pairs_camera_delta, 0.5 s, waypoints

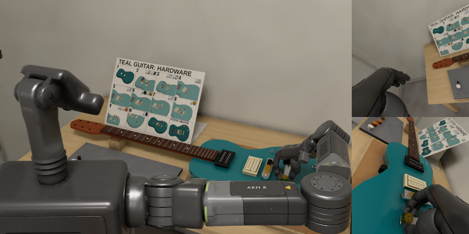R 343 189 1118, 2 86 51, -69 -36 63, 13, tips 11 32 124, 25 58 125, 7 62 126, -10 42 56, -22 42 51. L -519 -151 978, 3 86 52, -1 52 -86, 96, tips 15 12 123, 21 -106 124, 4 -106 125, -13 -107 122, -28 -104 102. Base. Camera 817, -2 -86 -51

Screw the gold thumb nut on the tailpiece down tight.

R: position x=+1 y=+0 z=+1 rotation rx=-0.2 ry=+0.2 rz=-0.1 grip=+16 thumb thumb_x=+2 thumb_y=-8 thumb_z=+0 index index_x=+0 index_y=+12 index_z=+0 middle middle_x=+0 middle_y=+8 middle_z=+0 ring ring_x=+0 ring_y=+0 ring_z=+4 little little_x=+1 little_y=-2 little_z=+2 | L: position x=+0 y=+0 z=+1 rotation rx=-0.1 ry=+0.0 rz=+0.0 | base forward=+0 left=+0 turn_left=+0.0
